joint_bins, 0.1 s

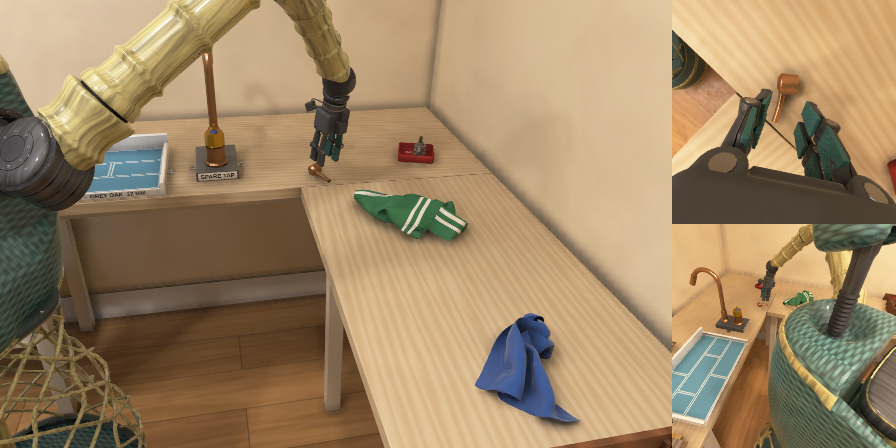R joints 133 26 4 89 -13 -41 106, 821 -392 938, 8 19 -98, 92 -40 0, 42. Torso joints 636. Base. Camera -522 -1013 1604, 79 34 -52, 41 -91 3

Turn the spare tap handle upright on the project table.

128 125 126 129 127 128 130 95 128 128 128 128
